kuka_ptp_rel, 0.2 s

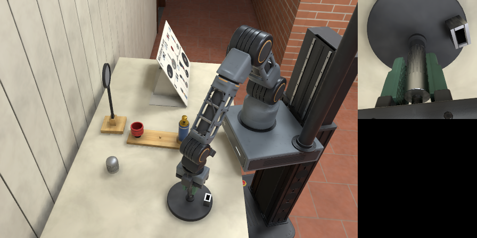R joints -36 33 113 0 34 168, 400 247 914, 0 0 -100, -74 67 0, 25. Torso joints 556. Base. Camera 596 815 1753, -18 -73 -66, -98 21 4

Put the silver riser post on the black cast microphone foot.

PTP_REL {A1 0.03, A2 0.10, A3 0.11, A4 0.09, A5 -0.13, A6 -0.09}
GRIP(35.5)
